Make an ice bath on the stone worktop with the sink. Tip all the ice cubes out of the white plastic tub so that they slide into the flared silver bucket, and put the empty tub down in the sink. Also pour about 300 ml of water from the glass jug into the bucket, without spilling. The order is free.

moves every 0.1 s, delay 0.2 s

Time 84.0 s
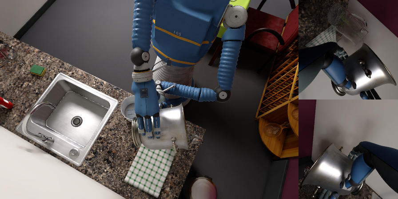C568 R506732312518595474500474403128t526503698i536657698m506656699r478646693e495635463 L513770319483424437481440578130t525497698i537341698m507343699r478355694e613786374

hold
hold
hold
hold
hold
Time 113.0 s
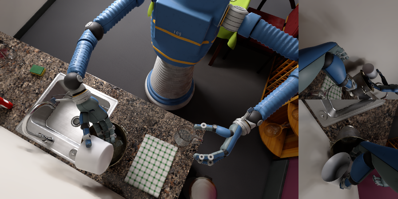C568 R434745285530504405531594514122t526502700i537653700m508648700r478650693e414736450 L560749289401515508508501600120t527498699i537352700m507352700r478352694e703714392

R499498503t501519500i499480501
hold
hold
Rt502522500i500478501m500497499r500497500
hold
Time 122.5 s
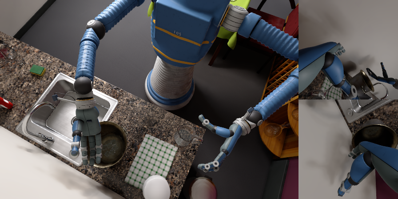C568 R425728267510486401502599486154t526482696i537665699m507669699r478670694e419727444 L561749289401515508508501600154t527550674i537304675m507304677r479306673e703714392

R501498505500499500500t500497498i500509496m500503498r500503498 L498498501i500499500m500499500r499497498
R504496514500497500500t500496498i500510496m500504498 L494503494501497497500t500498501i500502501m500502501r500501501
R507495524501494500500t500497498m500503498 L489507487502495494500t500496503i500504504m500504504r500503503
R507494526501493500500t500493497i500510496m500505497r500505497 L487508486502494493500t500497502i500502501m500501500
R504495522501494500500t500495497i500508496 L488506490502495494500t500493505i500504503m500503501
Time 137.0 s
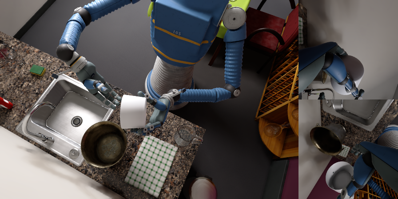C568 R450735337580500440503600503154t526458682i537690682m507691683r478691677e392739480 L488734321426434491501484599154t526518696i537329697m507338700r478339694e636798385

hold
hold
R510498494 Lt500489503i500509503m500506500
R520498487r500499501
R532498477499501500500t500502501i500499500m500499500
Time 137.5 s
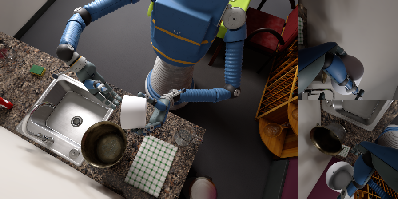C568 R450735337580500440503600503154t526458682i537690682m507691683r478691677e392739479 L488735321426434491501484599154t527514697i536329697m507338700r478339694e636798385

R540498470i500499502m500498502
R542498468498502501500i500499500m500499500r500499501
R541498470t500502500i500499502m500498502r500499501e523500463
R535497475t500501500i500499500m500499500r500499501
R527497481t500504502i500497502m500499501
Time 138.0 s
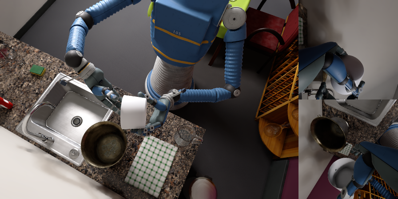C568 R464735326580499440502600502154t526461683i537689683m507689684r478690679e398738469 L488735321426434490501484599154t527516697i537330697m507338699r478339694e636799385

R517497488499501500500t501500500i500499501m500500501 Lt499486504m501506501
Rt501500500
Rt500499499
Rt500503501i500496503m500496503r500496503
Rt500505503i500494504m500495504r500495504
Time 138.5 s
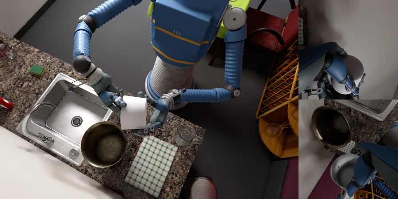C568 R471734320580499439502600501154t527462684i537688685m507689686r478689679e402738463 L488735321426434490501484599154t526519696i537328697m507336700r478339694e636799385

Ri500494504m500495504
Ri500495504m500495504r500496504
Ri500496503m500495504r500496504
Rt500501501i500496503m500495504r500495504
Rt500503502i501495503m500494503r500494504 Lt500490502m501508500
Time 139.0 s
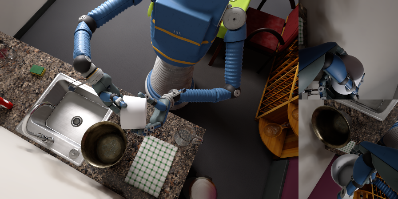C568 R471734320579499439502600501154t527468687i537680691m507681692r478683685e402738464 L488735321426434490501484599154t526513697i537329697m507337700r478339694e636799385

Rt500504502i501496503m500494503r500494504
Rt500504502i500496503m500494503r500494503
Rt500503503i500496503m500496503r500494503
Rt500503503i500494504m500496503r500494503
Rt500504503i500499501m500495503
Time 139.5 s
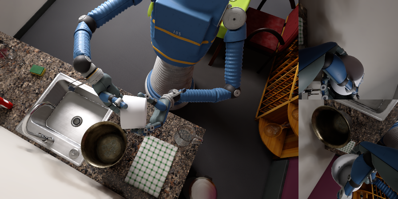C568 R471734320579499439502600501154t527472690i537674695m507673697r478674691e402738464 L488735321426434490501484599153t526513697i537331698m507338699r478339694e636799385

R502498501t500506503i500499500m500495502r500495502
Rt500501500m500494501r500495501
Rm500495500
Rm500495500r499495500
Rm500495500r499495500
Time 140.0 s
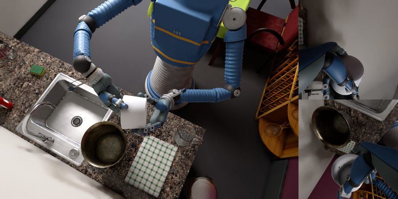C568 R471734320579499439502600501154t527474692i537674695m507665700r479666694e402738464 L488735321426434490501484599153t526513697i537331698m507338699r478339694e636799385

Rm500495500r500495500
Rt500503501i500497501m499500500r500499500
Rt500508502i499494502m500499500r500501500
Rt500512504i499492503m500498501
Rt500512504m500496501
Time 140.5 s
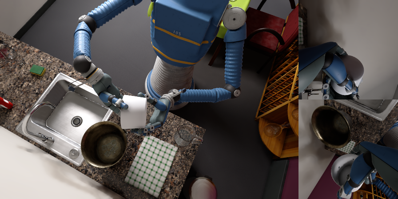C568 R471734320579499439502600501154t527476692i537672696m507662699r478661694e402738464 L488735321426434490501484599153t526513697i537331698m507338699r478339694e636799385

Ri500492503m500495501
hold
Rt499508502i500490503
hold
hold
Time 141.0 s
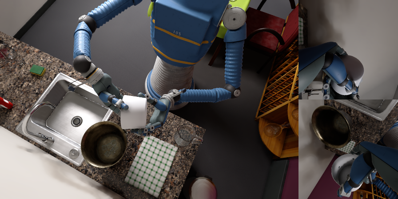C568 R471734320580499439502600501154t528479694i538674695m507664700r478662694e402738464 L488735321426434490501484599153t526513697i537331698m507338699r478339694e636799385

Lt500495501i500503501m500503500
Lt501500500i500501500m501500500
Lt500502500i500499499m500498500r500498500
Lt500503500i500496498m500497500r500497500
Lt500503499i500496497m500497500r500495500
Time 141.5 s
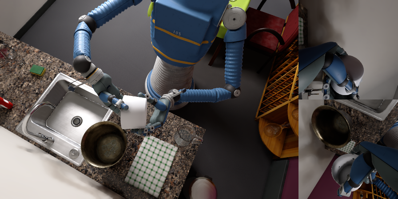C568 R471734320580499439503600501154t528480694i538673695m507664700r478662694e402738464 L488735321426434490501484599154t526515697i537330697m507337699r478339694e636799385

Rt497506501m500492501 Lt500506497i500491495m500492498r500491498
R501498502 L501498501t501515490i500484490m500491495r500484492
Lt501522485i500485489m500486490r501488492
Lt504519485i500490492m500487491r500485490
Lt507516487i500499498m500488493
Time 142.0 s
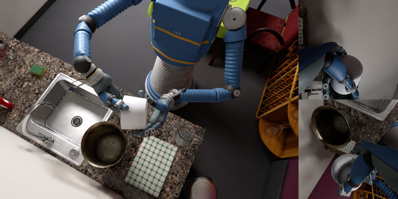C568 R471735320579499439502600501154t527481694i538674695m507664700r478662694e402738464 L488734321426434491501484599154t527533687i537314687m507325694r478323688e636799385

Lt497501500i500503502m500494497
Lt496494505
Lt495491507
hold
hold
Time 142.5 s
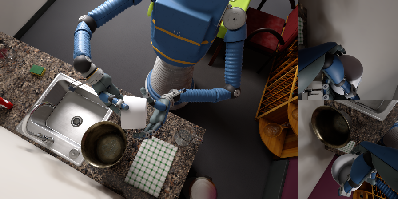C568 R471735320579499439502600501154t526481694i538674695m507664700r478662694e402738464 L488734321426434490501484599154t526538684i537314686m507314687r478314682e636799385

Rt499504501i499489504 Lt500499500
hold
hold
hold
L500498502
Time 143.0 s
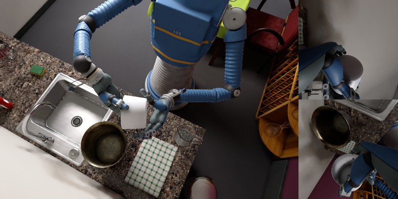C568 R471735320579499439502600501154t527480694i538674695m507664700r478662694e402738464 L488735321426434490501484599154t526536684i537315686m507314687r478313682e636799385

hold
hold
L513496501e510493496
L527494500e527482490
Rt499504501i499488504 L546490498500500498500
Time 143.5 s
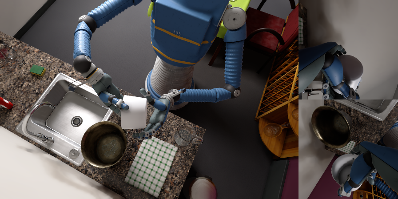C568 R471735320579499439502600501154t527480694i538674695m507664700r478662694e402738464 L488734321426434490501484599154t526536684i537315686m507314687r478314682e636798384

R501498502500500501500 L558485497500500496500
R495499505501501503500 L564476497501499491500
R487500510501501506500 L564467498502498486500
R476502517502502511500 L561459499502497481500
R467503523503503515500 L556456500503496478500
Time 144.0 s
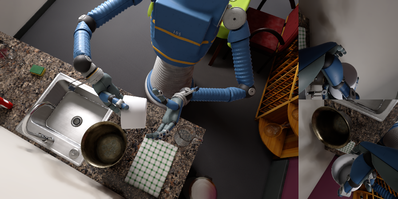C568 R470735321579502439499600502154t526480694i537674695m507664700r478662694e401737465 L509729320421440487498481598154t526536684i537315686m507314687r478313682e661783381

R461504527504503517500 L552456500503496477500
R457506529505503519500 L547459501503497478500
R456506530505503519500 L540464500502497481500
R456507530506503520500e491480514 L532471500501498484500
R456507530506504520500e492483513 L520480501
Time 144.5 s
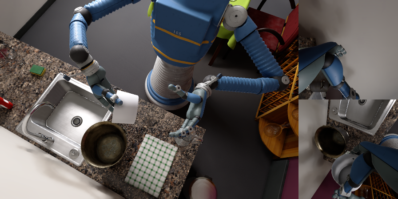C568 R455739331574522436477597506154t526479694i537674695m507664700r478662694e395728473 L529715319408467479486476596154t526536684i537315686m507314687r478313682e688749381

R457507529506504520500
R457507529505504520500
R458507529505503519500 L501497501
R457508530506503519500
R457507530506503519500i499487504 L501498502
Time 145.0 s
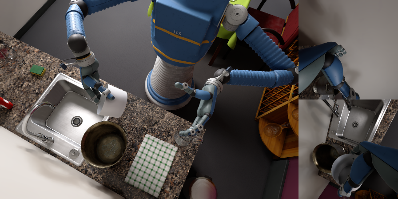C568 R437744341561545434451586514154t526479694i537674695m507664700r478662694e390721481 L534711319406475478484477596154t526536684i537315686m507314687r478313682e694740384

R457508530506504520500e495491513
R457510530505504520500 Le495505497
R457514529505504520500
R456517529505504519500
R456519528505504518500
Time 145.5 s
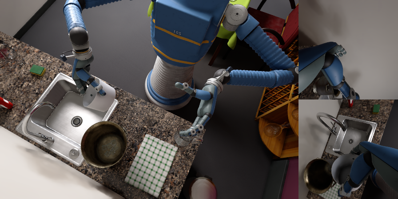C568 R419749352542563435431569522154t526479694i537673695m507664700r478662694e387717489 L534711319406475478484478596154t526536684i537315686m507314687r478313682e694741384

R456521528505504517500
R456523528505503517500
R456524527505503517500e496505512
R457524527505504517500e496508512
R457525527505504517500e496508513
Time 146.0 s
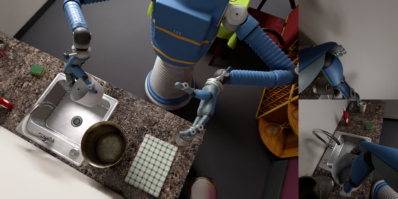C568 R399759363522575438417548528154t526479694i537673695m507664700r478662694e384717497 L534711319406475478484478596154t526536684i537315686m507314687r478313682e694741384

R457525527505504517500e496509513
R457525526504504517500e497508511
R458525526504504516500e497510511
R458526526504504516500e497512511
R458526526504504516500
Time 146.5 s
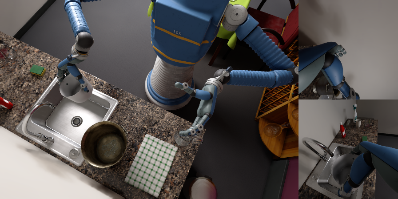C568 R380770373501581441410526534154t526479694i537673695m507664700r478662694e382720505 L534711319406475478484478596154t526536684i537315686m507314687r478313682e694741384

R458525526504504516500
R462523524504504515500
R468519520503503513500
R479512514502502509500
hold
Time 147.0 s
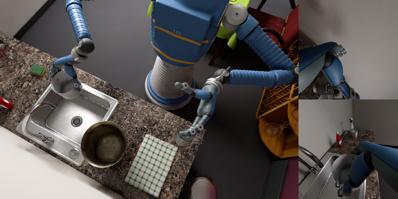C568 R363780382481582446408505539154t526479694i537673695m507664700r478662694e380723511 L534711319406475478484478596154t526536684i537315686m507314687r478313682e694741384

hold
hold
hold
R498507494
R494516486
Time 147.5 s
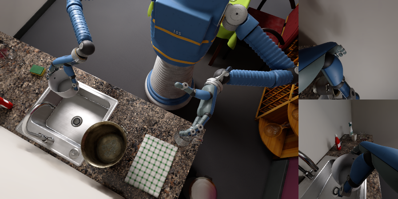C568 R360782384477581446408501540154t526479694i537673695m507664700r478662694e380724512 L534711319406475478484478596154t526536684i537315686m507314687r478313682e694741384

R489527477
R487533472e507516467
R485536469e508518466
R485538469e510522463
R485539468
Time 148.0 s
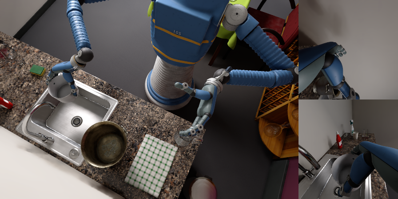C568 R356792375478582447408501540154t526479694i537673695m507664700r478662694e382728504 L534712319406475478483477596154t526536684i537315686m507314687r478313682e694741384

R486539469
R486541471
R487543473
R488544475
R490546477e517528465
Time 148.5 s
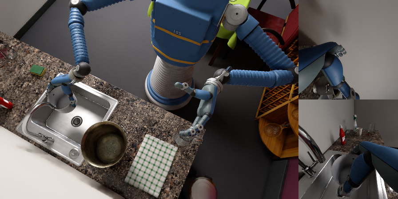C568 R349809362478582447408501540154t526479694i537673695m507664700r478662694e386735492 L534711319406475478483477596154t526536684i537315686m507314687r478313682e694741384

R491547479
R492548483
R494548487
R497547492
R499546497
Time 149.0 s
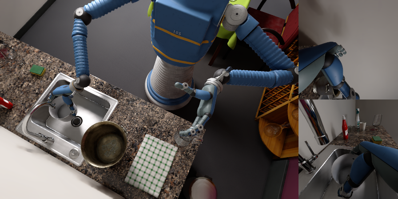C568 R346829353478582447408501540154t526479694i537673696m507664700r478662694e392744482 L534711319406475478483477596154t526536684i537315686m507314687r478313682e694741384

R500544499e516528483
R500539501
R501534502
R501525502
R501519502
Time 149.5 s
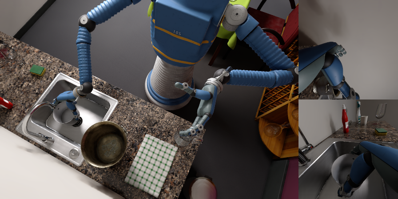C568 R345847352477582447408501540154t526479694i537673696m507664700r478662694e396753477 L534711319406475478484477596154t526536684i537315686m507314687r478313682e694741384

R501515502
R501512502
R501508501
hold
hold
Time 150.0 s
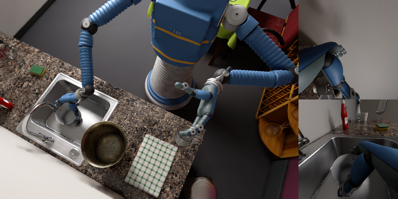C568 R345853352477581447408500540154t527479694i538673696m507664700r478662694e398756476 L534711319406475478484478596154t526536684i537315686m507314687r478313682e694741384

hold
R500499501
hold
hold
hold
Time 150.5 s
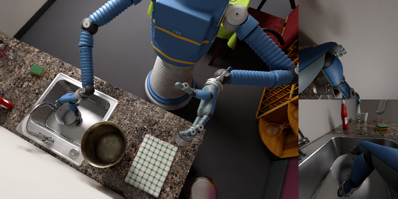C568 R345853352477582447408500540154t527479694i538672696m507664700r478662694e398756476 L534711319406475478484478596154t526536684i537315686m507314687r478313682e694741384

R501498502
hold
hold
R500498501
Ri499489504m501493501
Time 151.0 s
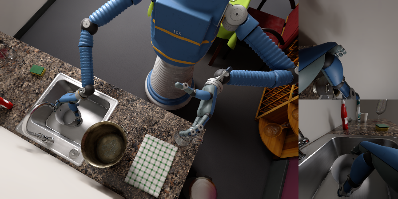C568 R345853352477582447408500540154t527479694i538672696m507664700r478662694e398756476 L534711319406475478484478596154t526536684i537315686m507314687r478313682e694741384

Rt499503501i499495502m500497501
Rt500499500i500499500m500501500
Rt500498499i500500499m500501500r500502500
Rt500498498i500502499m500502500r500504500
Rt500495497i500504497m500504499r500505500
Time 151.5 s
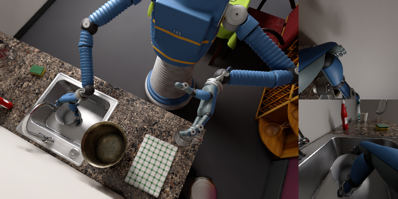C568 R345853352477582447408500540154t527477693i538674695m507665700r478662694e398756476 L534711319406475478484478596154t526536684i537315686m507314687r478313682e694741384

Rt500492495i500509494m500514493r500513495
Rt500485491i500515489m500522486r501517490
Rt507489494i499510493m500517488
Rt500494496i499505496m500510493r500509493
Rt498499498r500509494
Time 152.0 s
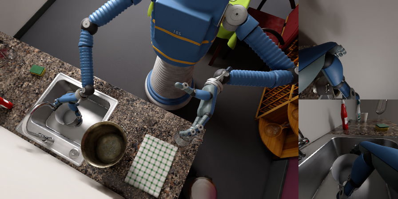C568 R345853352477581447408500540154t529462685i538688685m507685688r478681685e398756476 L534711319406475478484478596154t526536684i537315686m507314687r478313682e694741384

Rt495500499m500501499
hold
hold
R501489502
R502479503
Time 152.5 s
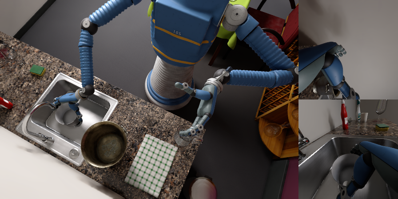C568 R345853352477581447408500540154t527462683i537688685m507688686r478689679e398756476 L534711319406475478484478596154t526536684i537315686m507314687r478313682e694741384

R502463504
R502451505
R502441504e490477506
R502435504
R502432503
